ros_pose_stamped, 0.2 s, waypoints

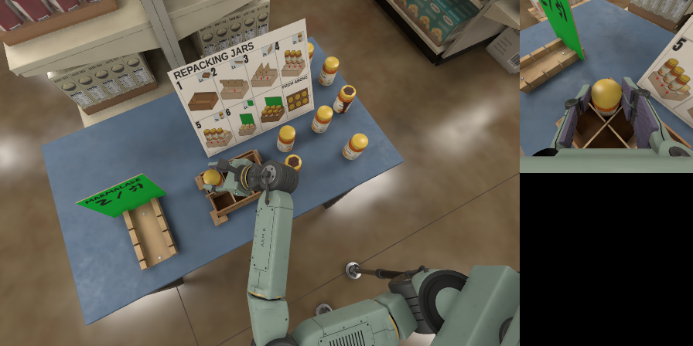R 817 91 112, 69 29 -66, 38 -92 0, 49. Base. Camera 563 184 823, 21 -25 -94, -76 -65 0
pose: {position: {x: 0.8170, y: 0.0914, z: 0.1119}, orientation: {x: -0.894, y: -0.177, z: -0.403, w: 0.083}}
gripper: {position: 0.0492}
base: {forward: 0.0000, left: 0.0000, turn_left: 0.000}

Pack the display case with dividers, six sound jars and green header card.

pose: {position: {x: 0.8168, y: 0.0913, z: 0.1103}, orientation: {x: -0.894, y: -0.177, z: -0.404, w: 0.082}}
gripper: {position: 0.0401}
